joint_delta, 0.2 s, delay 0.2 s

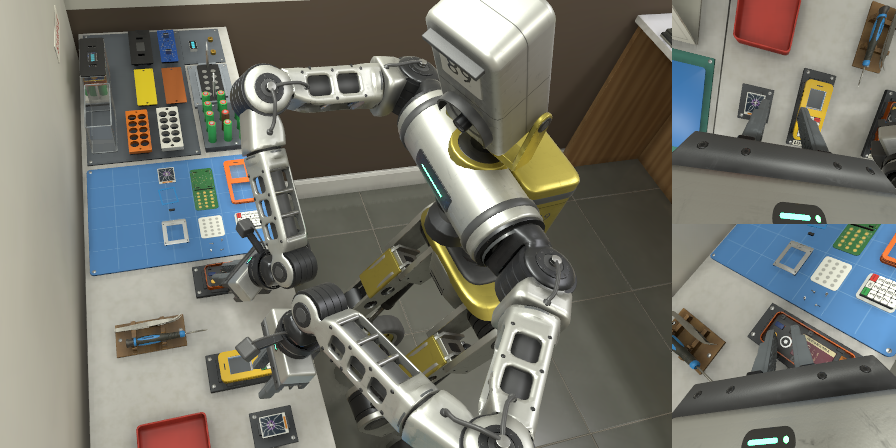R joints 101 0 -126 100 -108 92 -29, 442 -86 26, 45 -54 -71, -77 -64 1, 20. L joints 101 49 -104 122 -106 74 -109, 438 164 94, 34 -3 -94, -8 -100 0, 40. Torso joints 349. Base. Camera 572 534 1006, -30 -54 -78, -93 34 12

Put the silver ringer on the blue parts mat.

R493496496496495498504499 L500500500499500500500500 B500500500
